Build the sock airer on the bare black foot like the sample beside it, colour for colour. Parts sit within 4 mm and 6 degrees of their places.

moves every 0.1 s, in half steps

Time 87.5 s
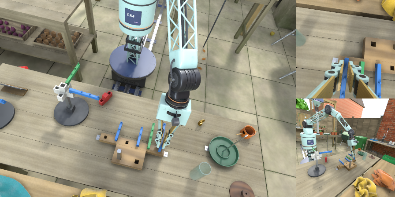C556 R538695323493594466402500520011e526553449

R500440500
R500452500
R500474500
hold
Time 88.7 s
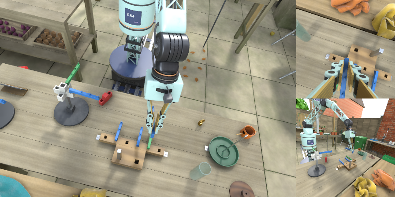C556 R525668329498594465400498501011e515531460

R401452540504460500500
R397458540504462500500
R397464540506462501500
R396468541505460503500
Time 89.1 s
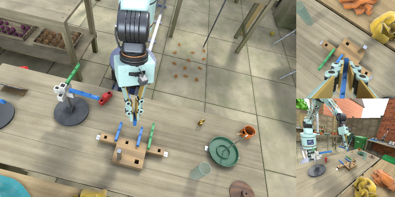C556 R504659337507594468404498473011e498520466

R394472540505460503500
R394472540504460502500
R394472540504460502500
R396472541503462504500
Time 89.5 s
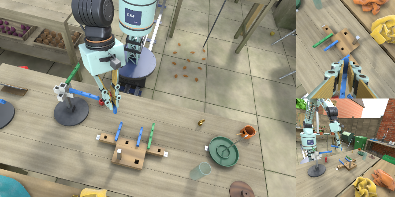C556 R480652346515595472418496443011e483515471

R394472540503462504500
R396474541503460504500
R394472540503460504500
R396472541503460504500
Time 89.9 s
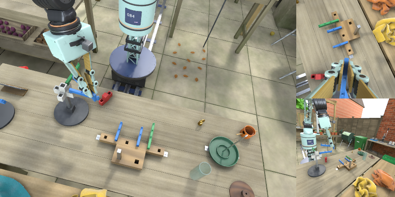C556 R458646355520595478437495422011e469513476

R394476540503462504500
R394480540503462504500
R393484542503460504500
R393492542503460504500
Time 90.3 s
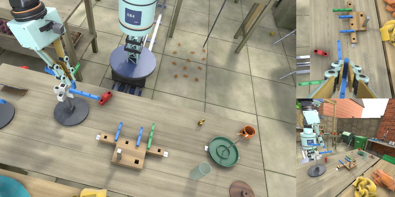C556 R436642363524596484462494408011e456515478

R392506540500464504500
R402530533500472504500
R418548528501482503500
R448556514501492503500
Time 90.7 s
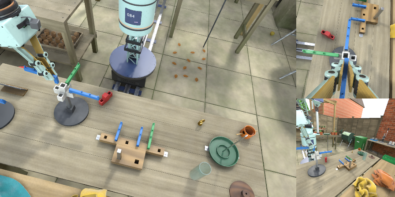C556 R417648370525596489480494402011e443521478

R475552505
R496536500
R501520498
hold
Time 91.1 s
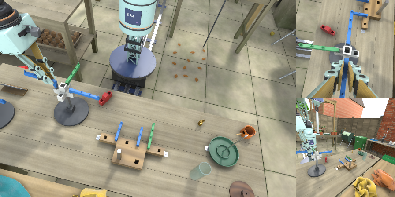C556 R415655370524596489480494402011e441524476

R501500498
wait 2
R500502500
R502504501498498499500
R502508501
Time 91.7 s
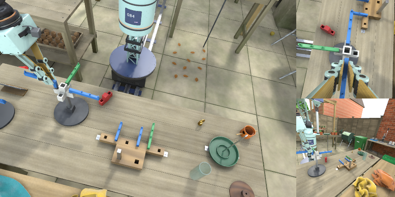C556 R415655370524596489480493402011e441524476

R500510500498500499500
R500512500
R500512500
R500512500
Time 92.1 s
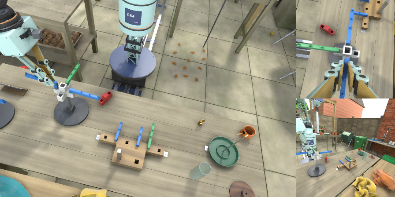C556 R415657370525596488480493402011e441525476

R498512499
R498512499
R497510501
R500512500
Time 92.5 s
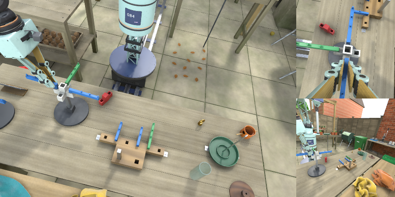C556 R415660370525596488480493402011e440526475

R500512500
R500512500
R498510499
R498508499
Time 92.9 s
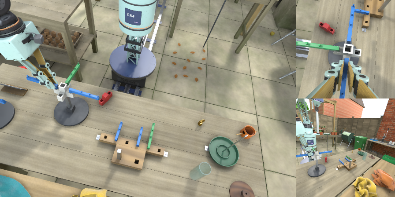C556 R415662370525596488480493402011e440527475

R500506500
hold
hold
R500500500500500500500
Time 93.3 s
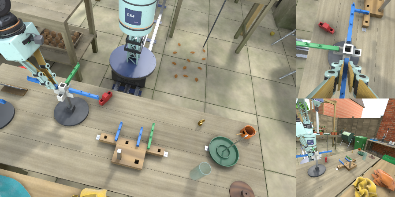C556 R415663370525596488480493402011e440527475

hold
hold
R500500500500500500520
hold
hold
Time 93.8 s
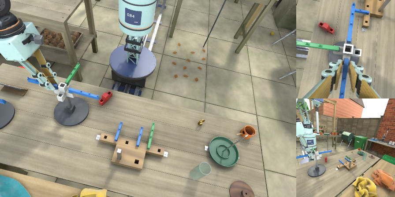C556 R415663370525596488480493402028e440528475

hold
hold
hold
R498496499
R495478502
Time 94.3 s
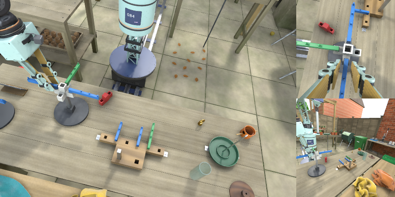C556 R415662370525596488480493402031e440527475

R496456503
R509430500502496501500
R532424489503488504500
R567440478504478506500
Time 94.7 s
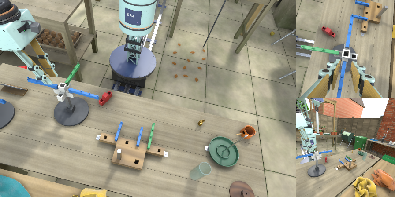C556 R418648369524596489486493401031e442523477

R593466467503470508500
R605490461504464511500
R605498461503462513500
R605504461501462512500
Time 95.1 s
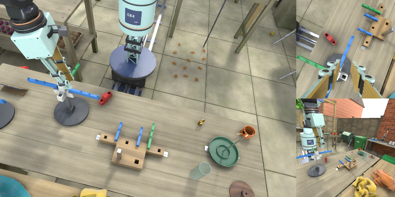C556 R437646362519598496508494401031e457523471

R605508461499462511500
R604512463499462511500
R603514460497462510500
R603514460497462510500
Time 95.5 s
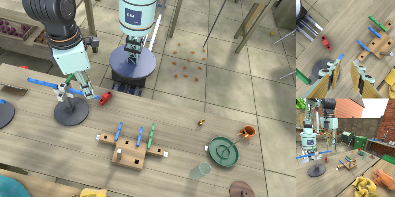C556 R459648354511599500536496407031e472527464

R602516462495462509500
R604514463495462511500
R602514462493464510500
R603514460493464510500
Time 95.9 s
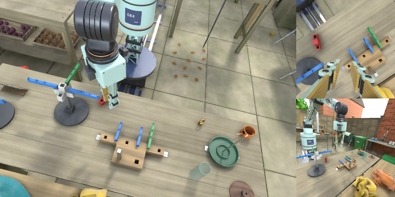C556 R480651347504600499560497420031e487531459

R600520461493462510500
R600524461492462507500
R600530461490462506500
R596540461490462506500
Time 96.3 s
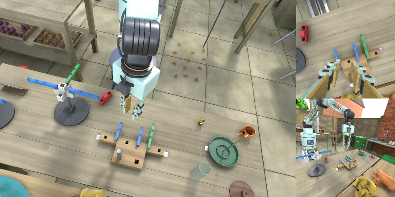C556 R504656338498600494582499443031e501536456

R591552463489462508500
R582562463488464505500
R573574467487464504500
R557588471487464503500
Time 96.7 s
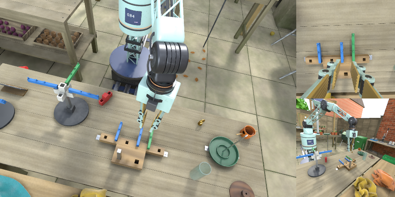C556 R519668331495599488593500463031e512544452

R546596476487470503500
R527596482491480500500
R514584489494488499500
R504560493
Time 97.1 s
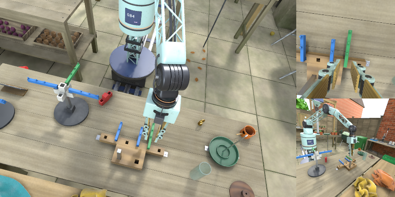C556 R526689327496598483598501480031e517553448

R499534497
R498514499
R497504501
hold
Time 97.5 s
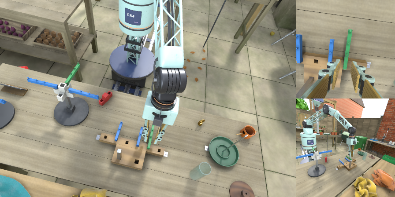C556 R526692327496598482598500480031e516555447

hold
R498520495
R497538492
R498554490
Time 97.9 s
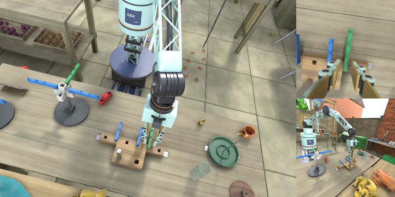C556 R526695326496598482598500480031e516558446

R500548491
R499534493
R499520497
hold
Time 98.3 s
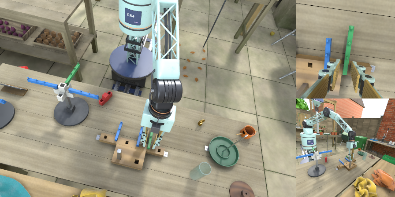C556 R526703325496598482598500480031e516564443

hold
hold
R500502500500500500490
R500502500500500500490
